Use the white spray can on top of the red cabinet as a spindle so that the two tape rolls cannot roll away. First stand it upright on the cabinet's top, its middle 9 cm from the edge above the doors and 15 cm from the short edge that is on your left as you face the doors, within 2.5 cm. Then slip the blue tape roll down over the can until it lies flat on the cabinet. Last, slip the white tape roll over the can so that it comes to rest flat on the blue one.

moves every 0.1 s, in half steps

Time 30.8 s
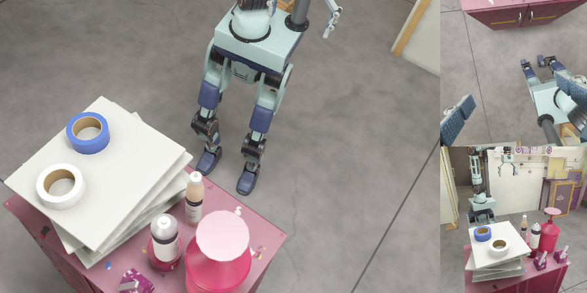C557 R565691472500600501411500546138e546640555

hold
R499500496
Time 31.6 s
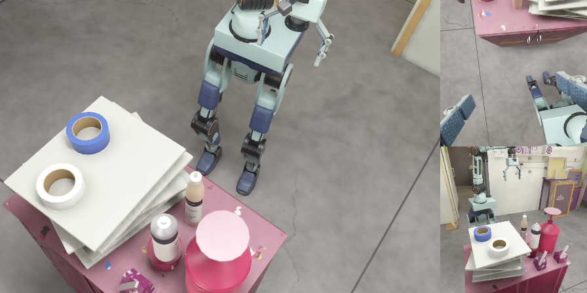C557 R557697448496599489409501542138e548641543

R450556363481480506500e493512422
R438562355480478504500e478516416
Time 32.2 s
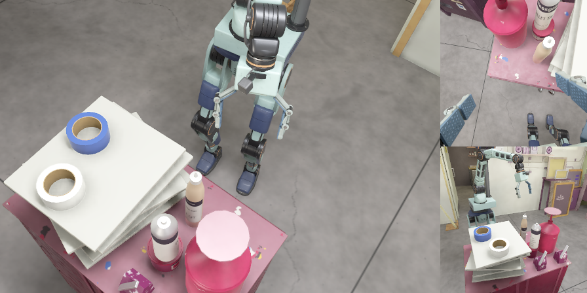C557 R531719402497594467402503517138e537649515

R381566381470482502500e420542445
R376558396469486503500e415544457
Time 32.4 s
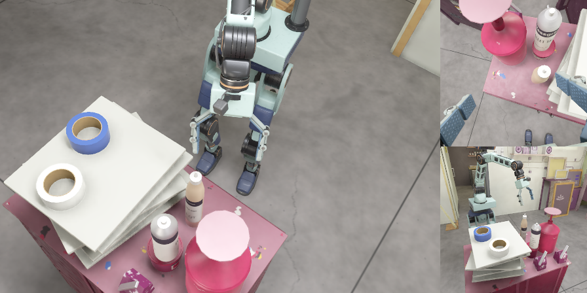C557 R518726390499590457401504510138e529654508

R376548415470488505500e418542470
R386538432473492505500e423540482
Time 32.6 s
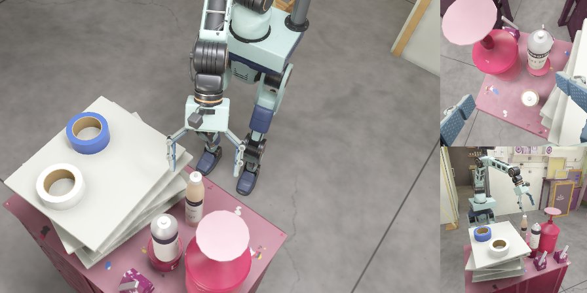C557 R505731382499586449400503506138e520659504

R393532447474496504500e430538489
R408524461477498504500e442532497
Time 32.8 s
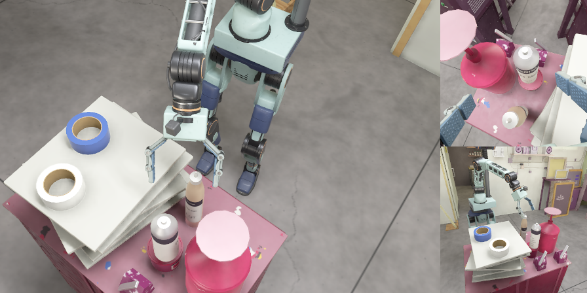C557 R494735376499581442400502504138e512663502

R428514475483498504500
R453506485487500503500
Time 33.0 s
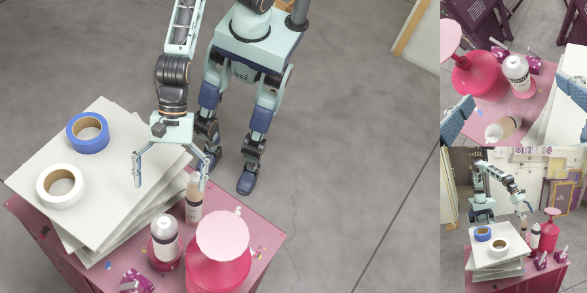C557 R487736374498578437400501503138e507666502

R475504493
hold
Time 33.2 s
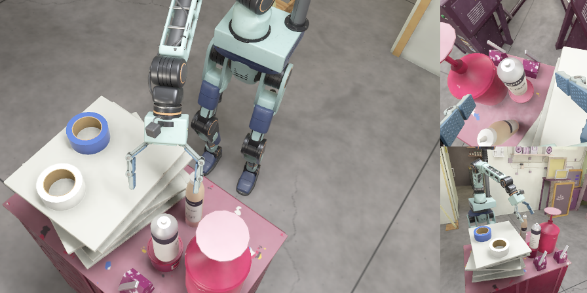C557 R485736374498577436400500504138e505667502

hold
hold
